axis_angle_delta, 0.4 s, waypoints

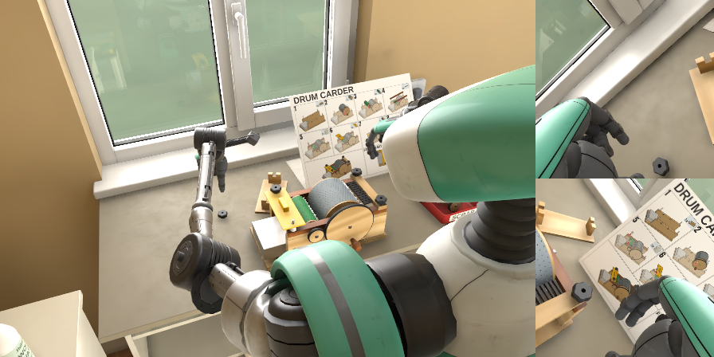R 597 -236 1013, -1 0 -100, 90 44 -1, 36, tips 15 22 125, 24 72 125, 6 73 125, -10 40 66, -21 39 60. L 693 204 986, -1 1 -100, -100 10 1, 22, tips 15 -21 125, 15 -73 126, 6 -43 74, -10 -40 66, -21 -39 59. Base. Camera -215 331 1655, 77 -22 -59, -31 -95 -5

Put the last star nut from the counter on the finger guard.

right position: 0.0 0.0 0.0; gripper: 3.6; thumb: 0.0 0.0 0.0; index: 0.0 0.0 0.0; middle: 0.1 0.0 0.0; ring: 0.0 0.0 0.0; little: 0.0 0.0 0.0
left position: 1.1 1.7 -9.3; rotation: 0.00 -0.06 1.00 5.3; thumb: 0.0 0.0 0.0; index: 0.0 0.0 0.0; middle: 0.0 0.0 0.0; ring: 0.0 0.1 0.0; little: 0.0 0.1 0.0
base: 0.0 0.0 0.0
